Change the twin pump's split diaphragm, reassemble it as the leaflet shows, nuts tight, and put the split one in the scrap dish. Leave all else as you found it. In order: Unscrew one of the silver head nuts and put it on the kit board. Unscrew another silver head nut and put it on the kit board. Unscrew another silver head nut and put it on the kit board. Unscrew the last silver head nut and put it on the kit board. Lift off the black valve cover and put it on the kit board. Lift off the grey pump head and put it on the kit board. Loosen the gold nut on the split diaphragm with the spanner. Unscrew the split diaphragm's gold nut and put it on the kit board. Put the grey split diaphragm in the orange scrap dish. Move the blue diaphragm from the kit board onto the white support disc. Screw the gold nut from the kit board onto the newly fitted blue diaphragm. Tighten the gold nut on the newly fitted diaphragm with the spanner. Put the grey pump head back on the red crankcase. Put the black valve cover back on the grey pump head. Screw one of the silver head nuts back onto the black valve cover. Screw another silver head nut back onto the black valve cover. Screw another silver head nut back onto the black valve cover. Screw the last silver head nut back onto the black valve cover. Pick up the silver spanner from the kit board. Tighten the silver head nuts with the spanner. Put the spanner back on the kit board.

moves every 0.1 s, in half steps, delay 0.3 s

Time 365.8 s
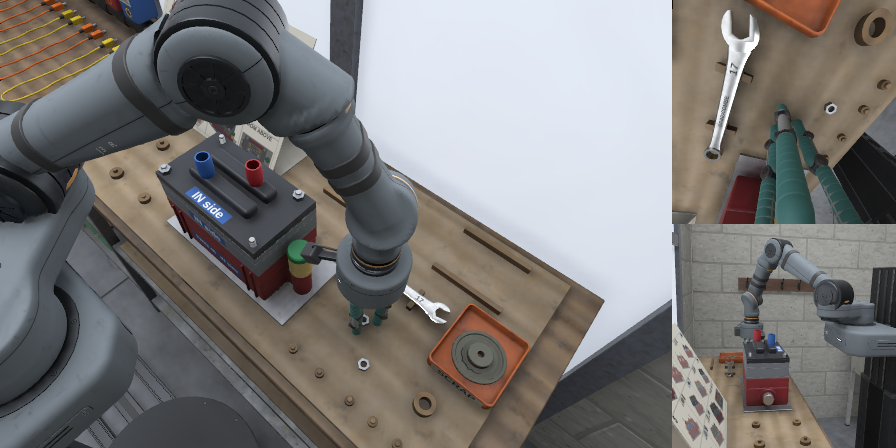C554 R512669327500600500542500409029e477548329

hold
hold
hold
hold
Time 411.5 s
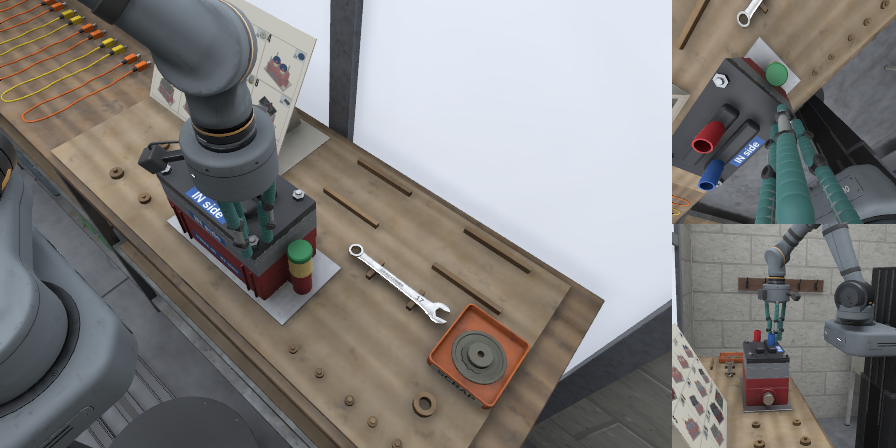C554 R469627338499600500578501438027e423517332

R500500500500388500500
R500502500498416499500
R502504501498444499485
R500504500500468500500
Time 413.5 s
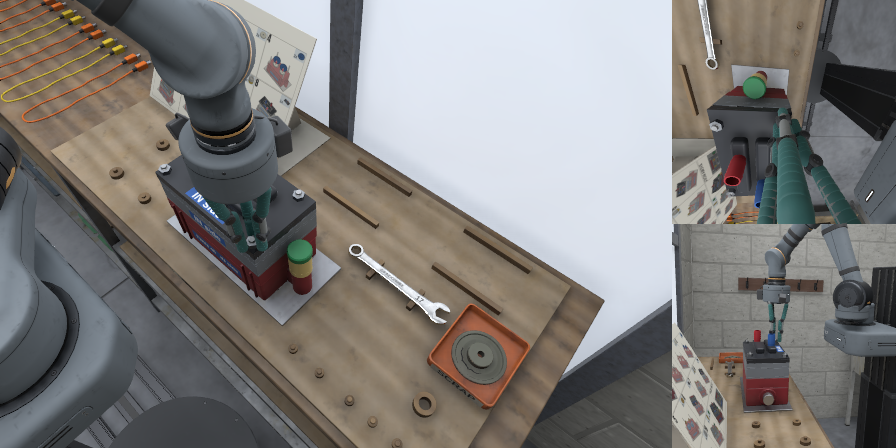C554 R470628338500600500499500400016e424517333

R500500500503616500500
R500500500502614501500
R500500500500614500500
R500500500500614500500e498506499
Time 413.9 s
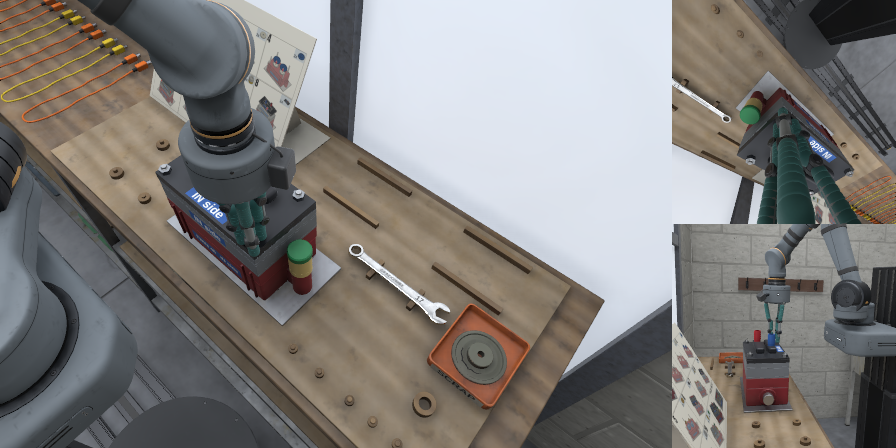C554 R470628338500600500423500437016e424516333

R500500500500614500500
R500500500500612500500
R500500500500616500500
R500500500501616498500
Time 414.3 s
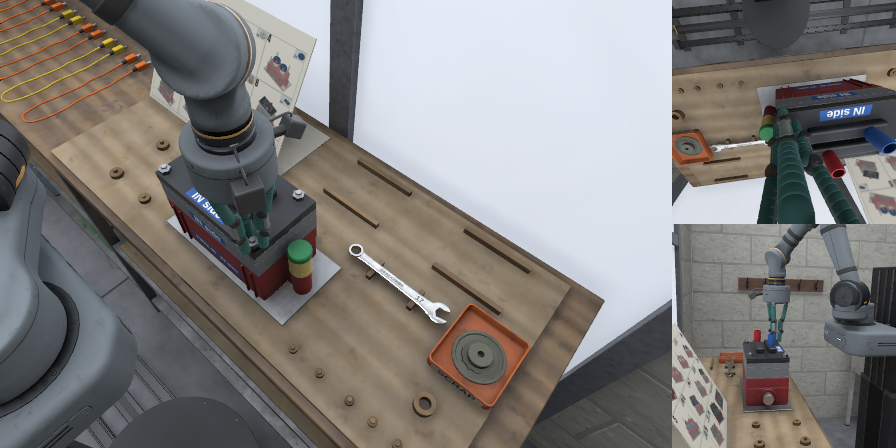C554 R470628338500600500402500519016e424516333

R500500500501606498500
R500500500502566501500
hold
R500500500500504500500
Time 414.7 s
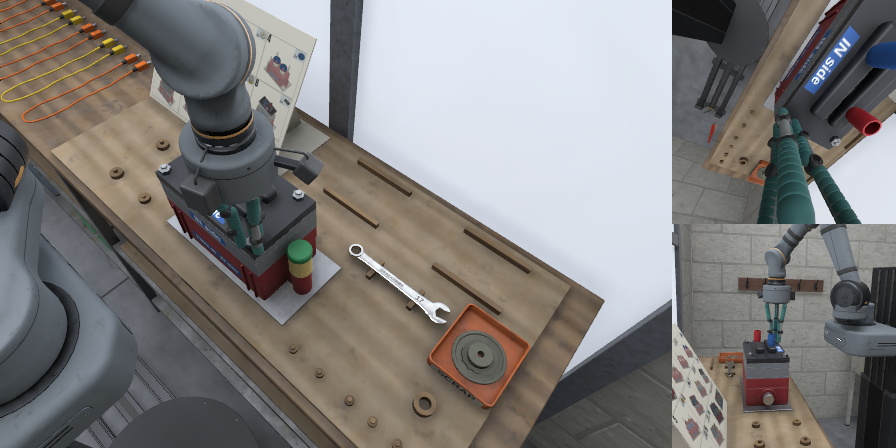C554 R470628338500600500451500587016e424516333

hold
hold
R500500500500490500511
R500498500500474500500
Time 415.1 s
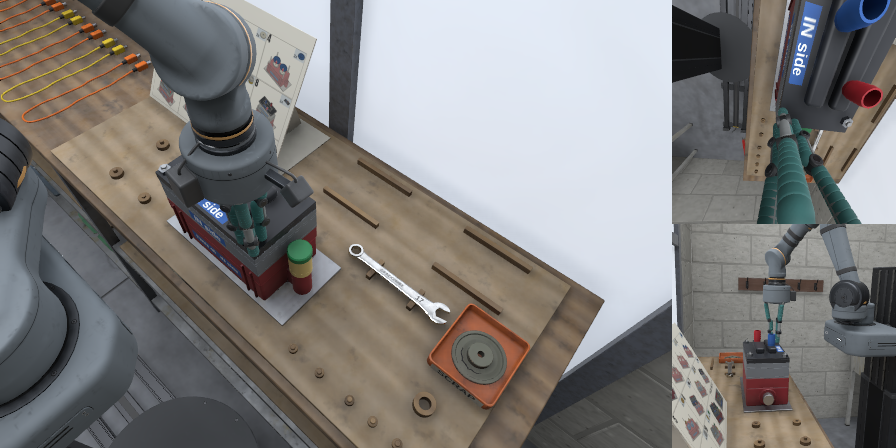C554 R470628338500600500479500598016e425516333

R500496500500438500500
R500496500500404500500
R500498500500390500500
R500500500498388499500
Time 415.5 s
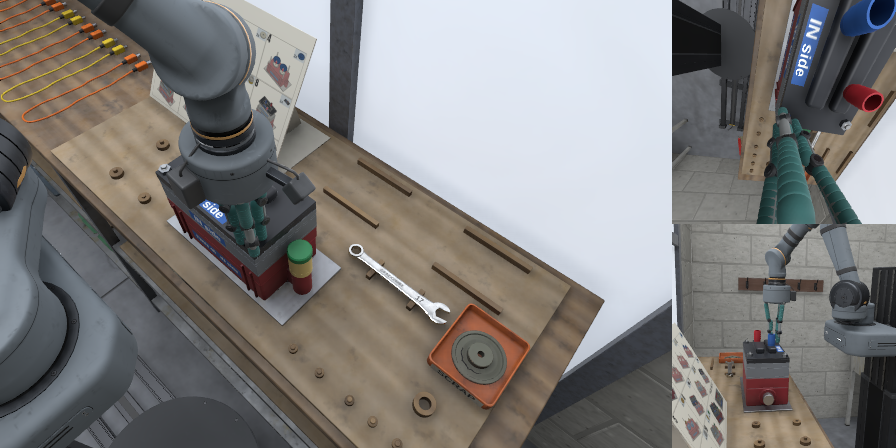C554 R470628338500600500470500595021e425516333

R500500500498388499500e494506498
R500500500500386500500
R500500500500386500500
R503500500500386500500
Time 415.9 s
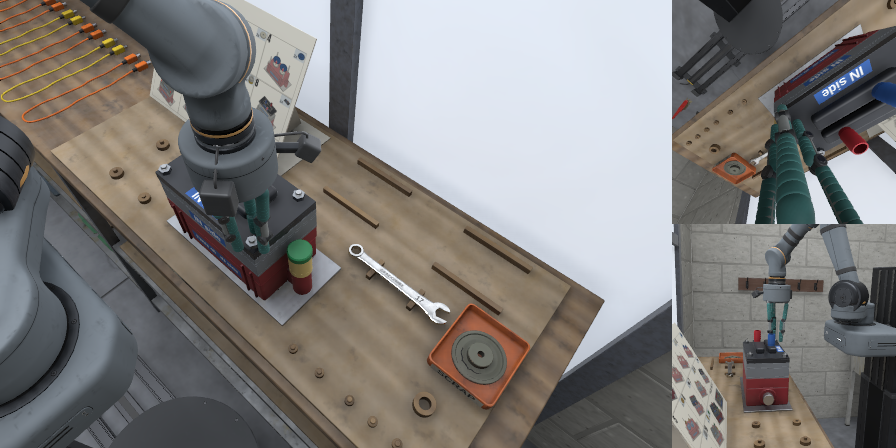C554 R470628338500600500412500547027e424516333

R502500501498386499500
R500500500498386499500
R497500500500386500500
R500500500499388502500
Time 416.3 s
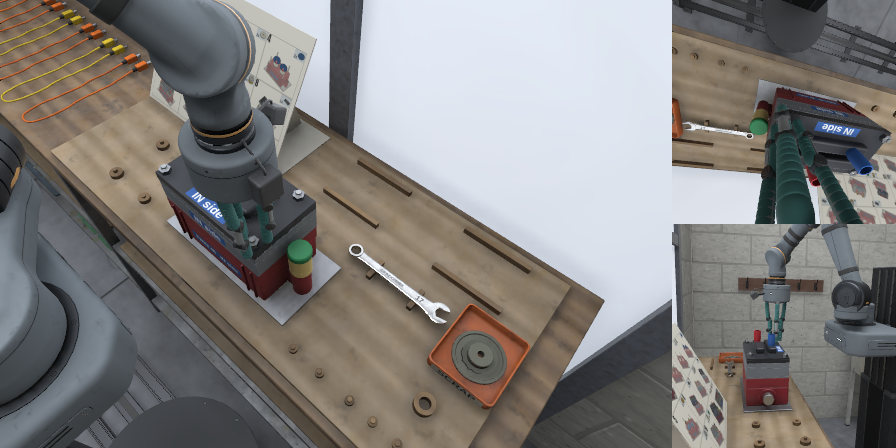C554 R470628338500600500407500462027e424516333

R501500498499386502500
R500500500500386500500
R500500500500386500500e495504496
R500500500500386500500
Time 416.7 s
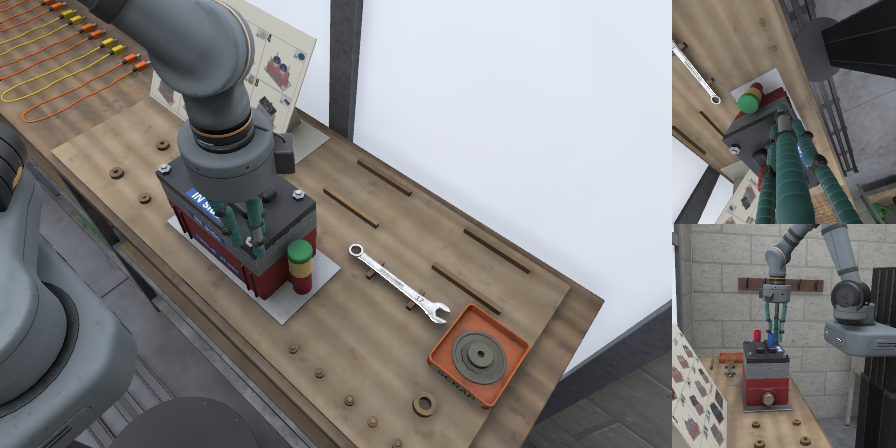C554 R470628338500600500468500405027e424516333

R498500499500388500500
R500500500498392499500
R502502501498416499500
R500504500500446500473
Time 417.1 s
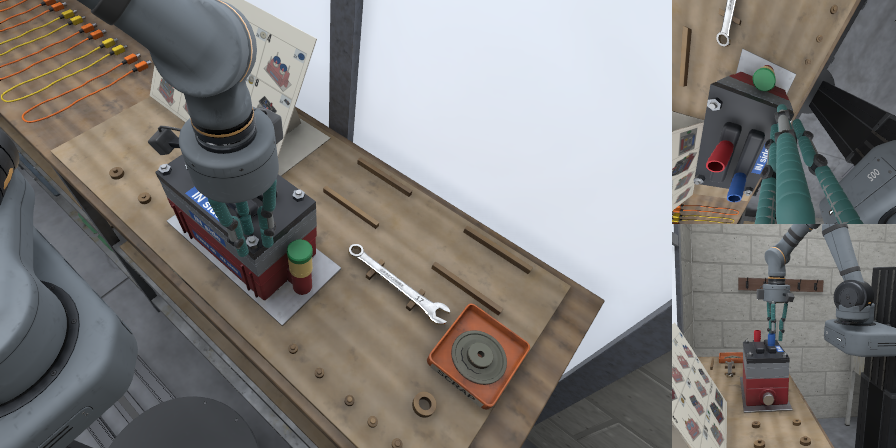C554 R470628338500600500552500415027e424517332

R500504500500468500500
R500502500500490500500
R500502500500540500500
R500500500500590500500
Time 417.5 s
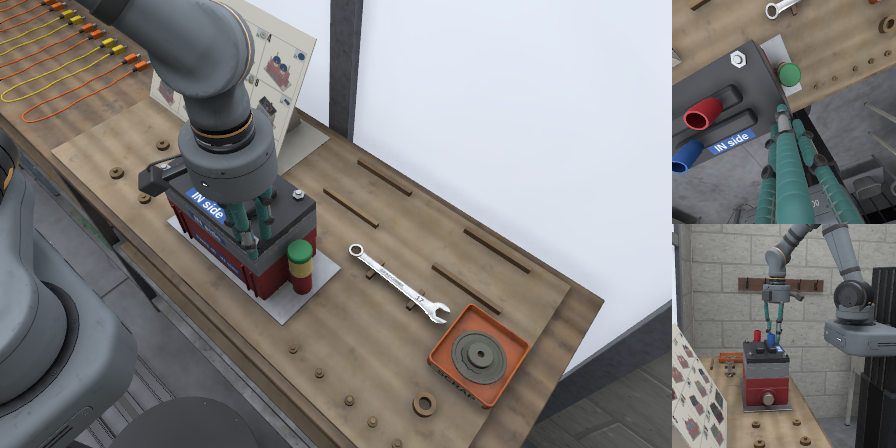C554 R470628338500600500593500462027e424517332

R500500500502612501500
R500500500502614501500
R500500500500614500500
R500500500500614500500
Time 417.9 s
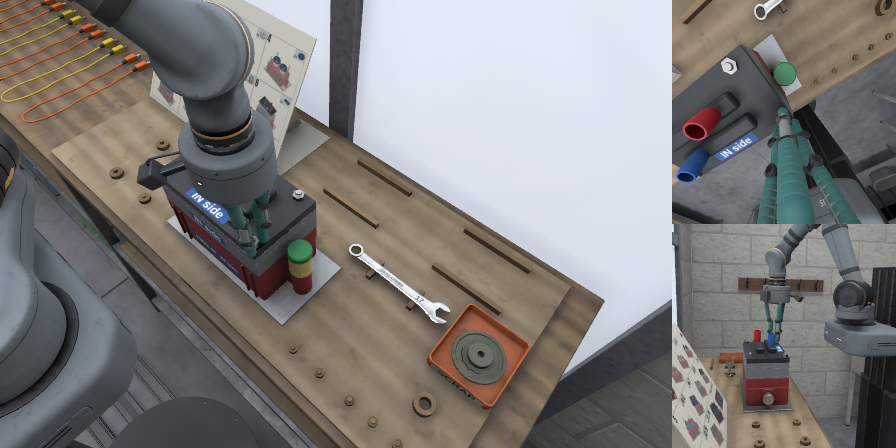C554 R470628338500600500579500438016e424517333

R500500500500612500500e498504499
R500500500500612500500
R500500500501614498500
R500500500501614498500
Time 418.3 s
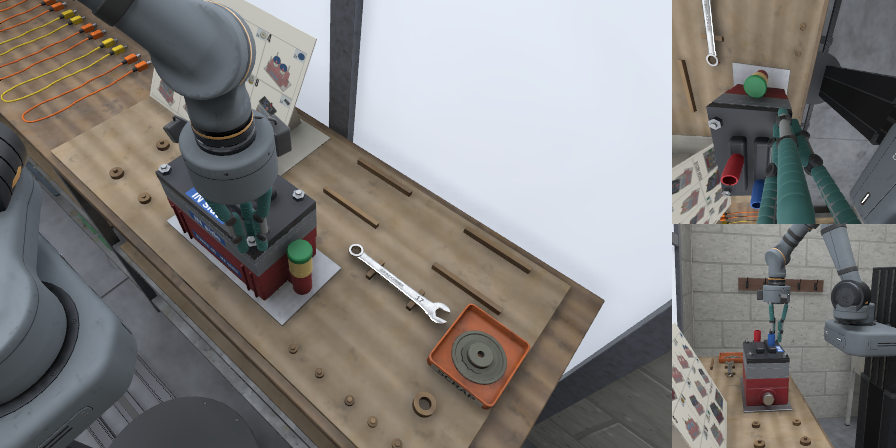C554 R470628338500600500504500400016e425516333

R500500500501612498500
R500500500501614498500
R500500500503616500500
R500500500502610501500
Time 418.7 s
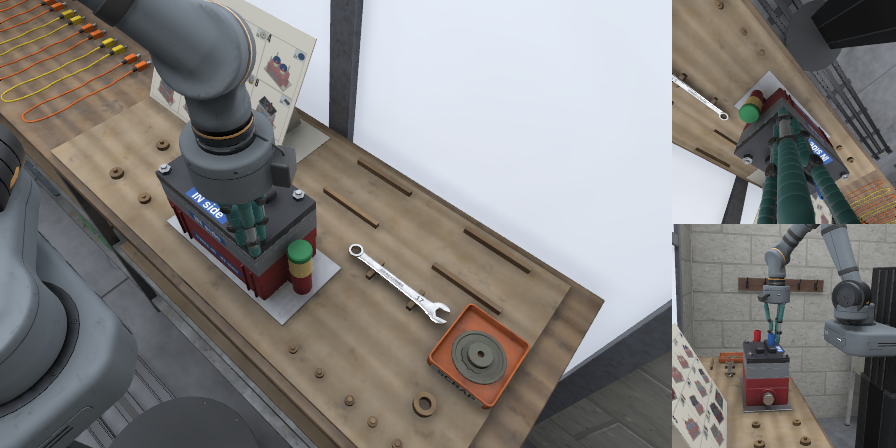C554 R470628338500600500427500432016e424517333

R500500500500584500500
R500500500500560500500
R500500500500548500500
R500500500500546500500
